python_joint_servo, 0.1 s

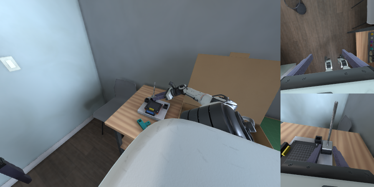R joints 137 121 -137 59 -50 50 -81, 336 -745 74, 82 1 -57, 1 -100 0, 50. L joints 85 25 -79 92 -94 99 -115, 479 95 192, 0 0 -100, 0 -100 0, 128. Torso joints 403. Base. Head -60 34. Camera 114 -77 591, 41 -72 -57, -87 -50 0
right.servo_j([2.389, 2.119, -2.394, 1.021, -0.877, 0.873, -1.407])
right.gripper.move(0.050)
left.servo_j([1.483, 0.443, -1.381, 1.599, -1.646, 1.724, -1.999])
left.gripper.move(0.128)
torso.move(0.403)
base.move(0.000, 0.000, 0.000)
head.move(-1.051, 0.601)

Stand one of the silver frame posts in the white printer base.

right.servo_j([2.205, 2.156, -2.236, 1.107, -0.858, 0.906, -1.300])
right.gripper.move(0.034)
head.move(-1.049, 0.601)
